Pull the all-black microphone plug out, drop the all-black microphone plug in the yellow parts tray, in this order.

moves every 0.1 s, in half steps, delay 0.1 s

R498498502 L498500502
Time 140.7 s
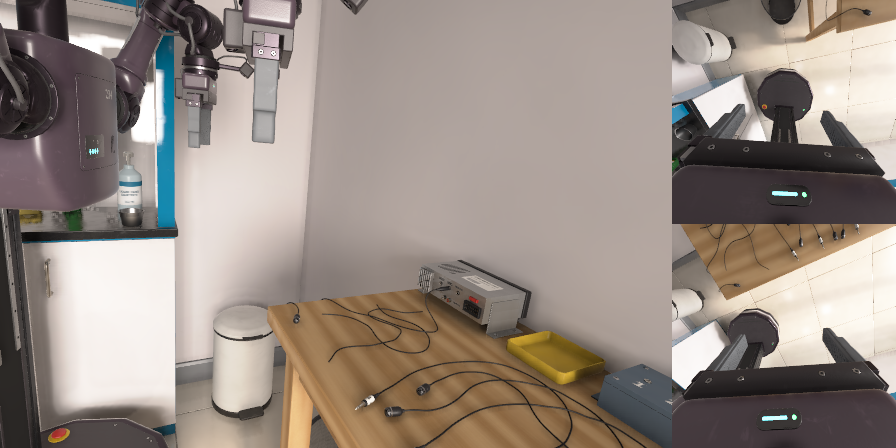C513 R480505359500600500518500402110e408438335 L431514447500600500517500402110e384431511

B503500500
B512500500
B523500500
R504502504 B533500500
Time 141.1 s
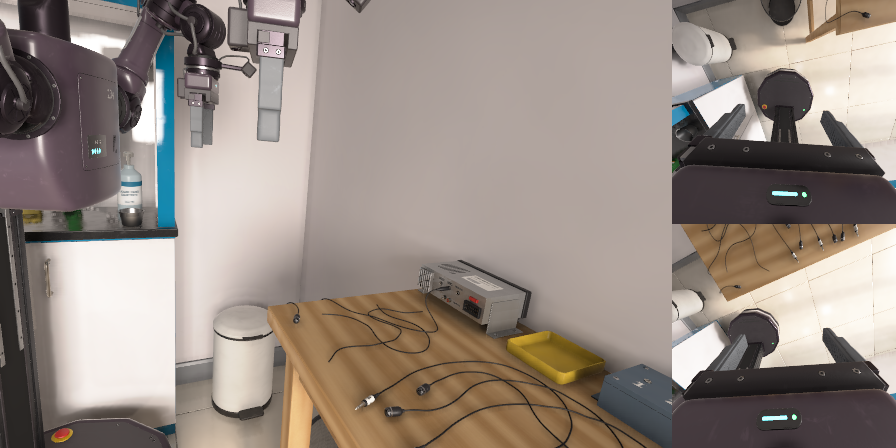C513 R483505359500600500518500402110e411438336 L434514447500600501517500402110e386431511

B541500500
L502500502 B546500501
B547500501
B545500500
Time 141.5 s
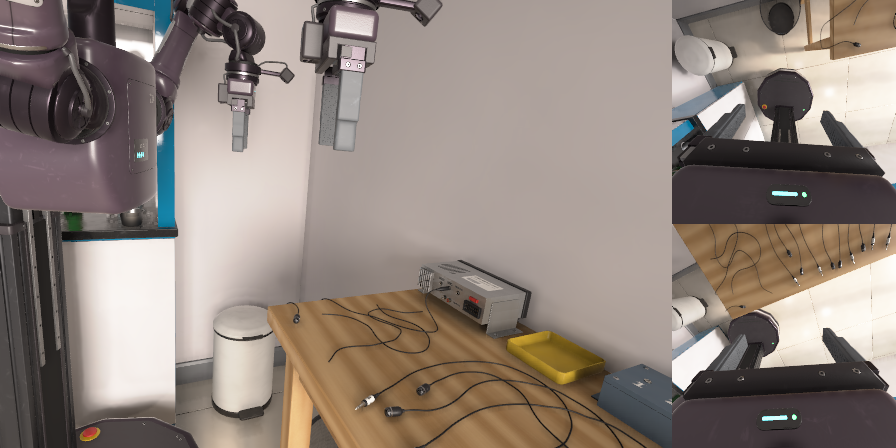C513 R503506363500600500518500402110e428438339 L453514451500600500518500402110e403431514

B540500500
B533500500
B523500500
B512500500
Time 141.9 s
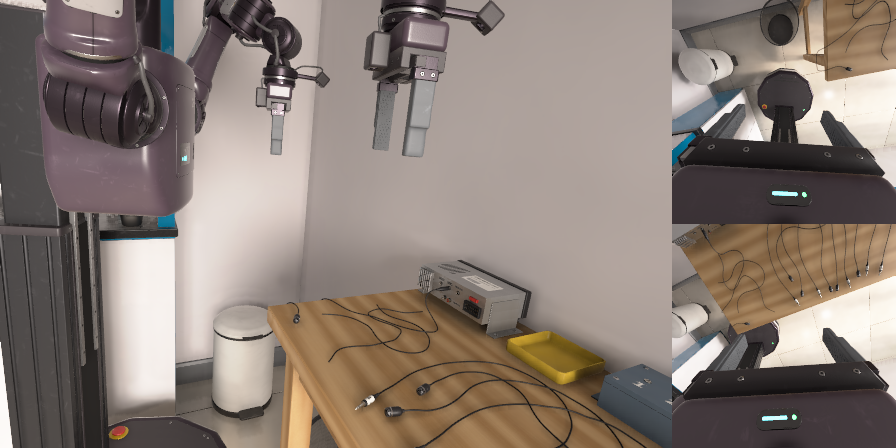C513 R520506366499600500518500402110e447438342 L471514454500600500518500402110e423431518

hold
hold
hold
hold
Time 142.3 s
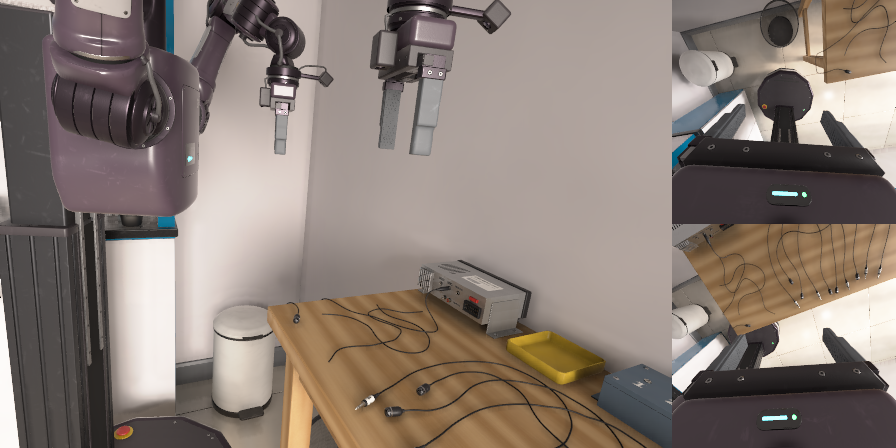C513 R519505366500600500518500402110e448438342 L470514454500600500518500402110e423431518

hold
hold
hold
R494496501
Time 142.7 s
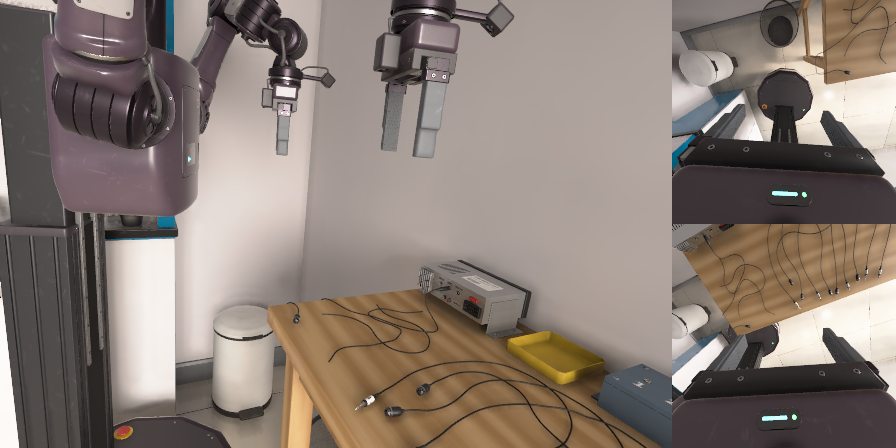C513 R520506366500600500518500402110e448438343 L471514454500600500518500402110e424431518

hold
hold
R498502502 L498504502
R498512502e504514504 L498514502e502514498
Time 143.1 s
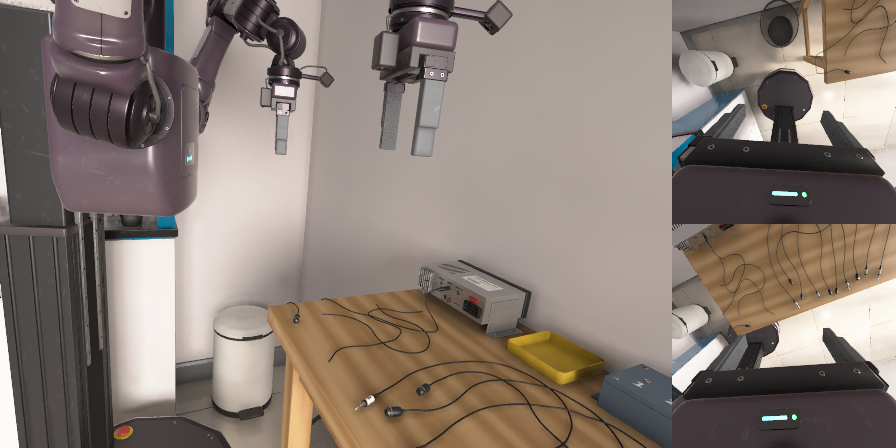C513 R520506366500600500518500402110e448438342 L471515454500600500518500402110e424431518

R498526502e504530504 L498526502e500530498
R496538502e504540502 L498538502e502540498
R496548502e504544498 L498548500e508542499
R498548502e504544498 L496550500e508542499
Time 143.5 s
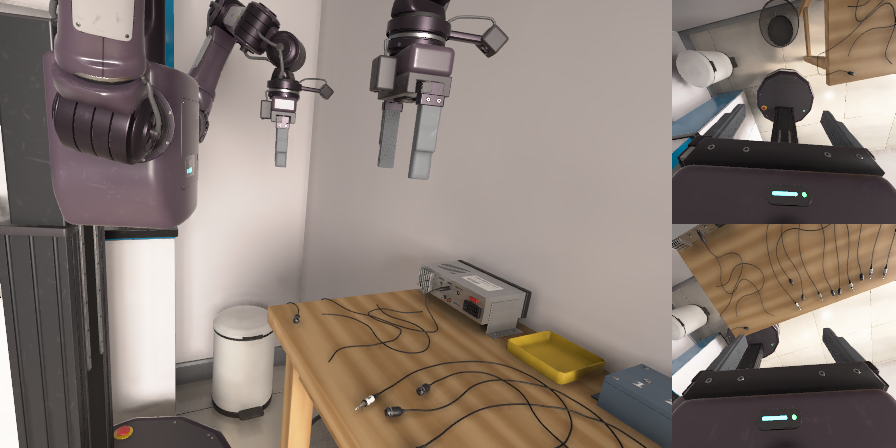C513 R520513366500600500518500402110e448444342 L471521454500600500518500402110e424437518

R498542500e504542502 L496542502e504540500
R496536502e504540504 L498536502e500540500
R496538502e504540502 L498538502e502540498
R498536502e504538504 L496538502e502540498
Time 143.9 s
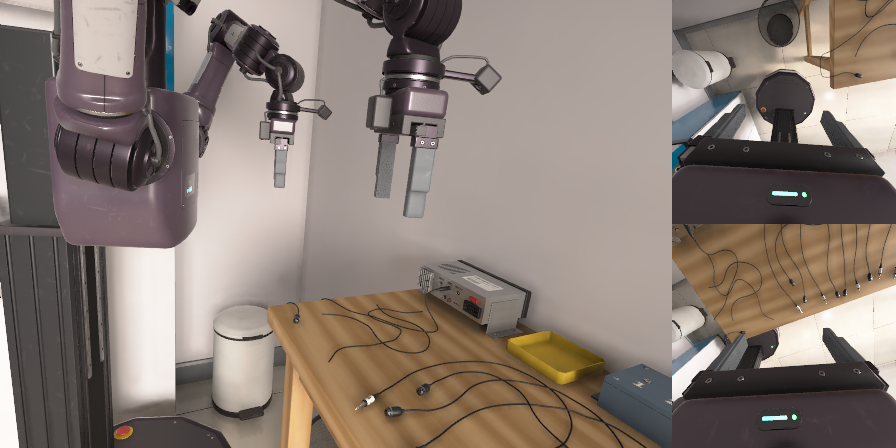C513 R520523366500600500518500402110e449453342 L471531454500600500518500402110e424446518

R498538500e504540504 L496538502e502540498
R496538500e504540504 L498538500e502540498
R496538502e502540502 L498538500e502540498
R498532502e502538506 L498534502e500538498
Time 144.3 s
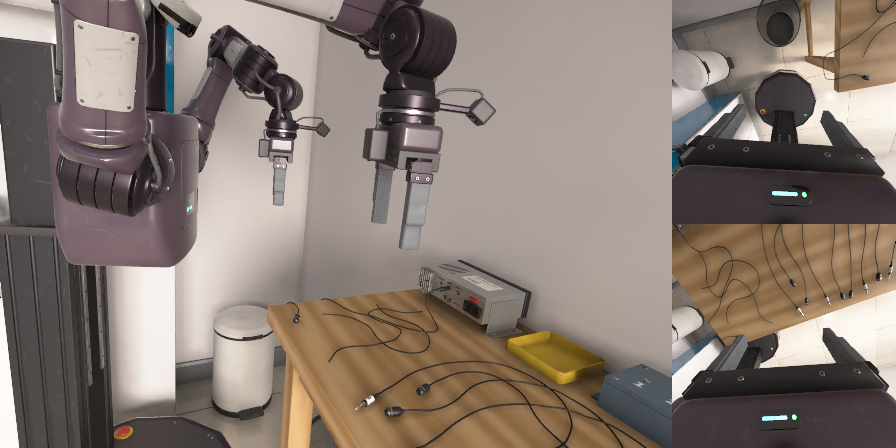C513 R520532366500600500518500402110e449462342 L471540454500600500518500402110e424455518

R498520502e503530510 L498522502e496532498
hold
hold
hold
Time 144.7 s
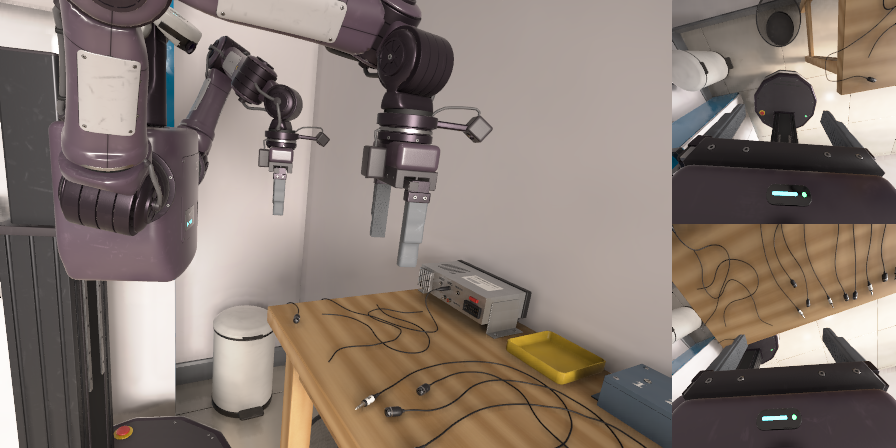C513 R520535366500600500518500402110e448468343 L471544454500600500518500402110e423461518

hold
hold
R510508527501496492496e498498500
R523516554505494484475e499504492
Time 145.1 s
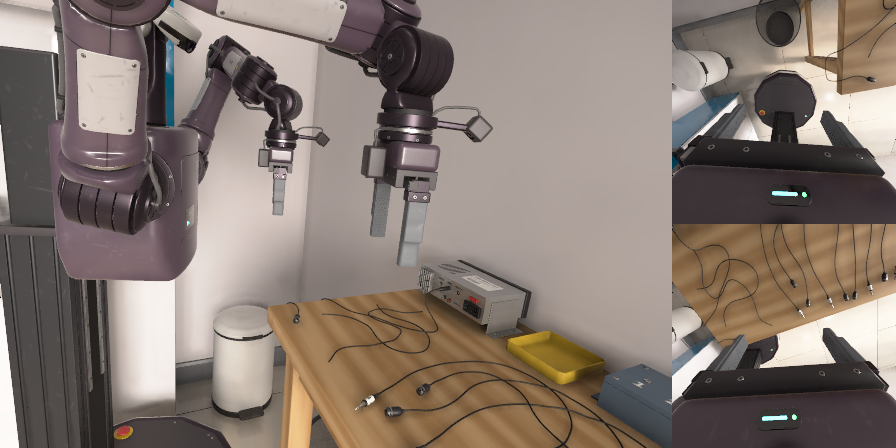C513 R521536367501600500518500402110e448468342 L471544454500600500518500402110e424461518

R530520572508490475500e504518478
R537524579511488469460
R537524579511486467460
R534520575511486467460e523540464
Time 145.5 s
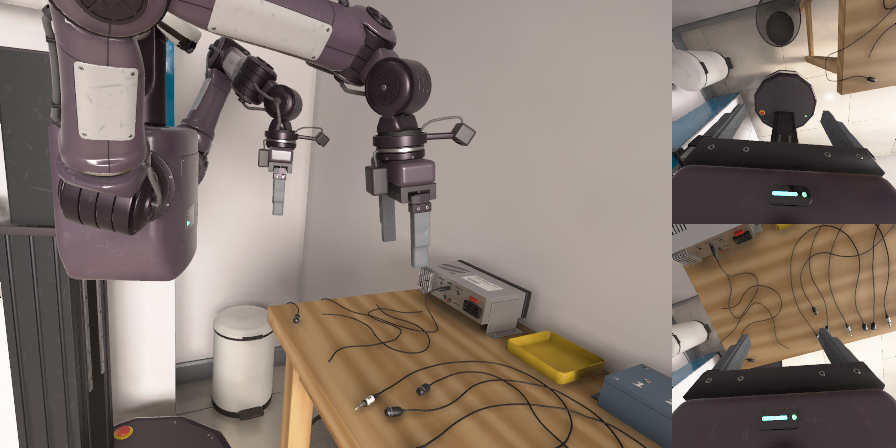C513 R528541382519598507526502404091e449471338 L471544454500600500518500402110e424461518

R534520573511486465465e527540468
R536520573513486465460
R538524575513486467460
R540532575511486467460
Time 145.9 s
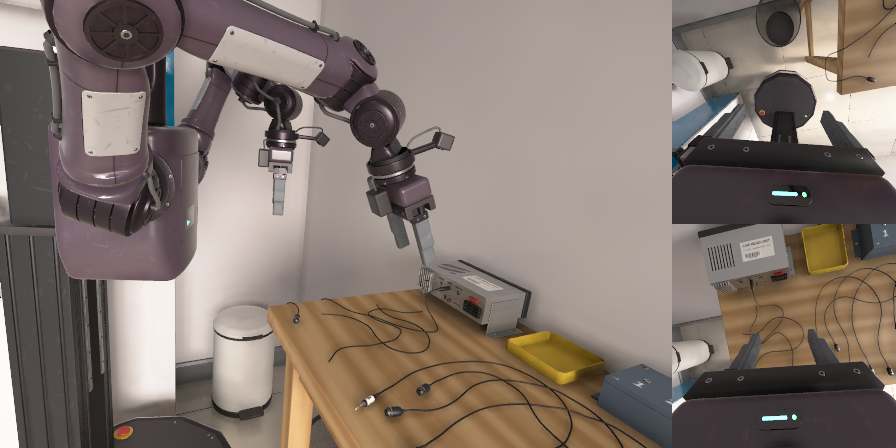C513 R538547400544588519538501408053e455479332 L471544454500600500518501402110e424461518

R540536569510490473471
R537536555506492481500
R525526538503496490500
R512514521
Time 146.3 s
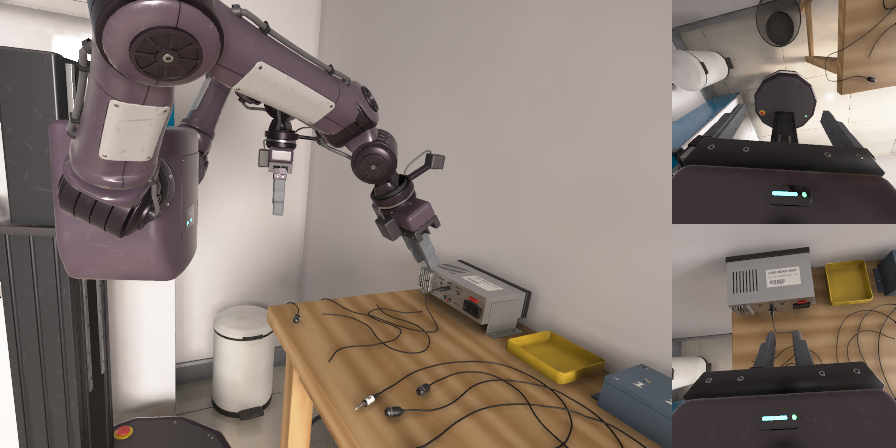C513 R545554411554580526543500410024e461481335 L471544454500600500518500402110e424461518

R503504508502500498500
hold
R498500500
hold
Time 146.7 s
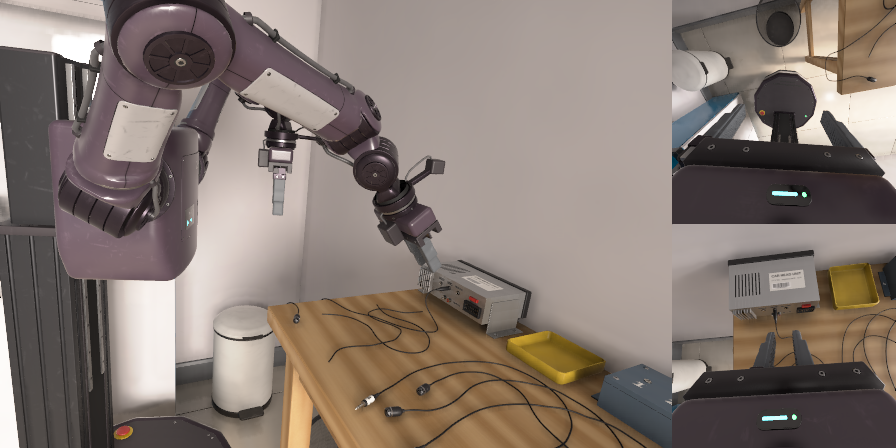C513 R546555413555579527543500410024e463481337 L471544454500600500518500402110e424461518

hold
hold
hold
R496496502
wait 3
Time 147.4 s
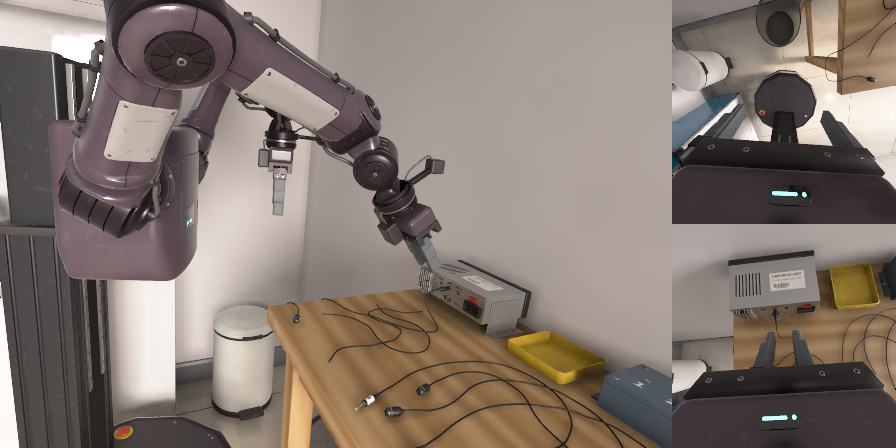C513 R546555413555579527543500410024e463481337 L471544454500600500518500402110e424461518

R509514511e521512508
R518530525500498500500e542524517
R527542536e554534522
R531544538500498498497e555534528
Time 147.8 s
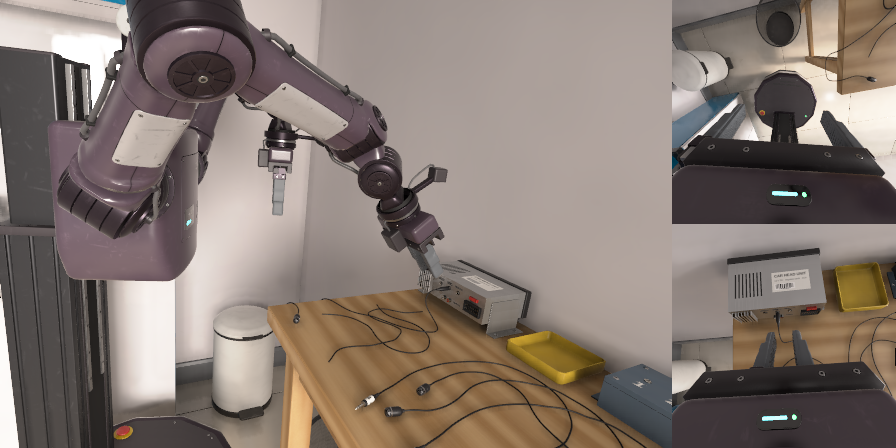C513 R549559416555579527544500410024e467483338 L471544454500600500518500402110e424461518

R529542530500498498497e546532524
R524534520e538532517
R517528513500500500496e527524516
R513522509
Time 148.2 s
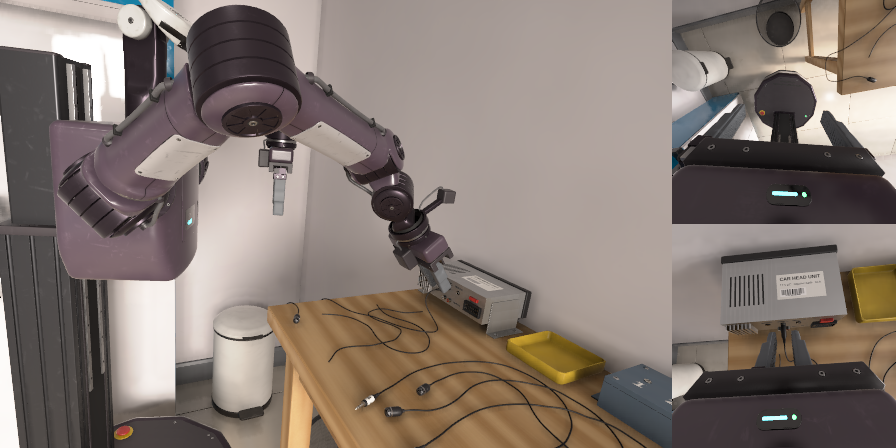C513 R556568422555579527545500411017e477490343 L471544454500600500518500402110e424461518

R506510505
hold
R498498500
R498498500500500498483
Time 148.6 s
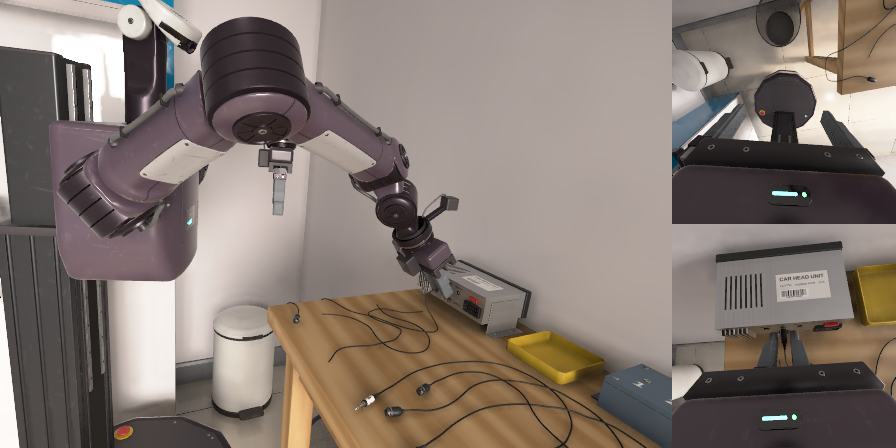C513 R557571423555579527545500411017e480492345 L471544454500600500518500402110e423461518

hold
R498500500500500500500
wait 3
R490498497
R479498494
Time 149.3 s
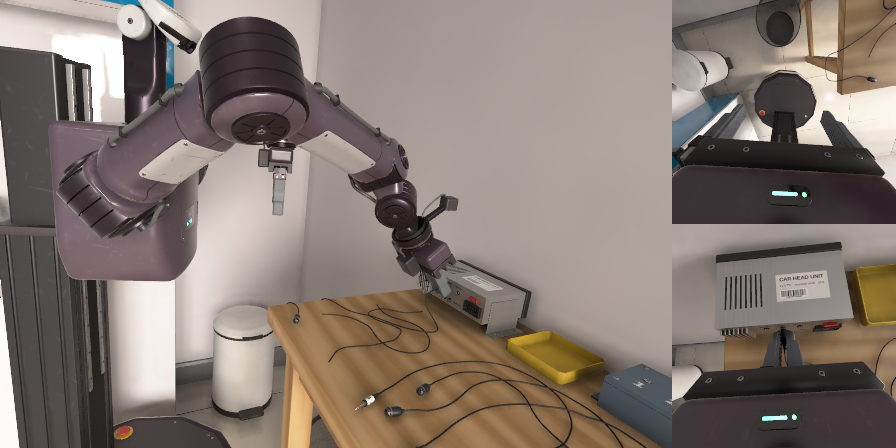C513 R557571423555579527545500411007e479492344 L471544454500600500518500402110e424461518

R469498487 L496498500
R462498483
R465498485
R473500490
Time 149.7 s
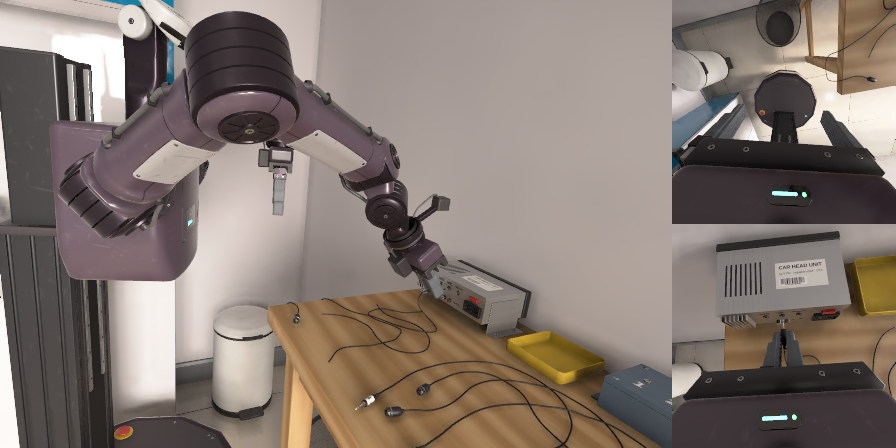C513 R552571420555579527545500411007e477492341 L471544454500600500518500402110e423461518

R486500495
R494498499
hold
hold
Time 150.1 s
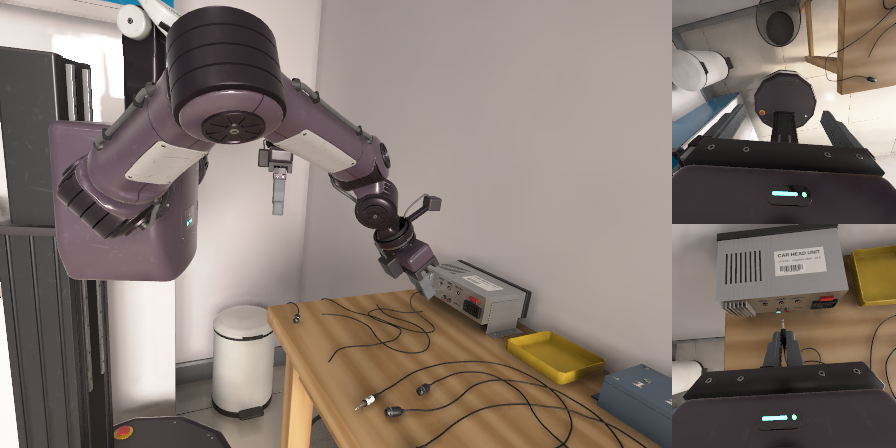C513 R549571419555579527545500411007e475492338 L471544454500600500518500402110e423461518

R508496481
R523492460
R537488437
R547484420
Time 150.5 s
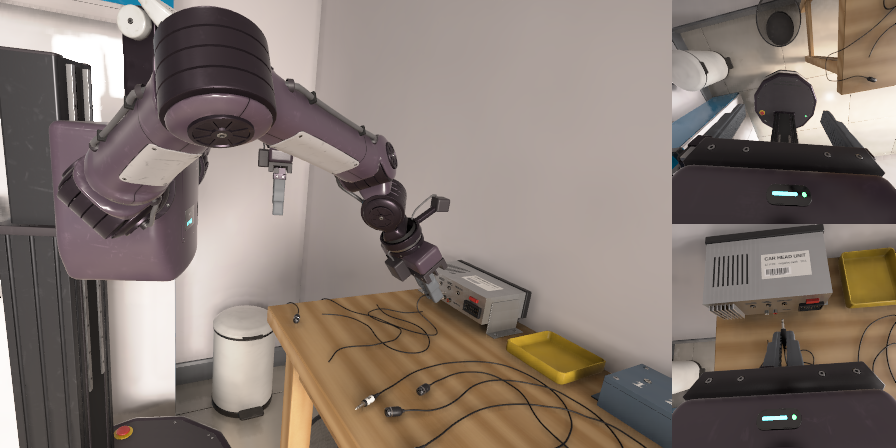C513 R552570413555579527545500411007e473493336 L471544454500600500518500402110e423461518

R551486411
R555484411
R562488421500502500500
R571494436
